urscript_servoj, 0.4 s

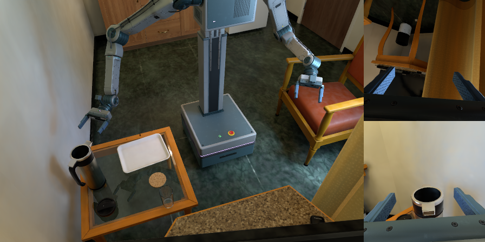R joints -37 56 68 -90 -43 -11, 317 -833 757, 79 -61 -9, -61 -79 1, 110. L joints -14 29 108 61 -40 -33, 512 296 773, 72 -46 -51, 48 87 -10, 110. Torso joints 739. Camera 1348 -585 1692, -69 16 -70, 28 96 -6
servoj([-0.6542, 0.9748, 1.1875, -1.5724, -0.7475, -0.1917]) # right
rq_move(0) # right
servoj([-0.2438, 0.5021, 1.8846, 1.0682, -0.6953, -0.5711]) # left
rq_move(0) # left
set_torso([0.739])

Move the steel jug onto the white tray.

servoj([-0.6275, 0.9528, 1.1626, -1.6113, -0.7360, -0.1770]) # right
servoj([-0.2413, 0.4890, 1.8663, 1.0760, -0.6920, -0.5965]) # left
set_torso([0.708])
